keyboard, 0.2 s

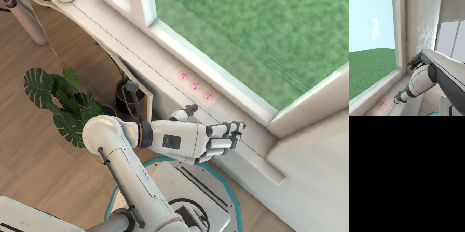R 94 804 176, 59 69 42, 79 -39 -46, 117, tips 22 -4 178, 28 140 179, 5 128 178, -17 109 173, -37 92 153. Camera 915, -2 98 22, 100 2 0

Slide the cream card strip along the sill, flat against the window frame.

> z19 thumb -1 -1 -1 index 2 1 0 middle 3 11 0 ring 0 4 -1 little -1 9 -4
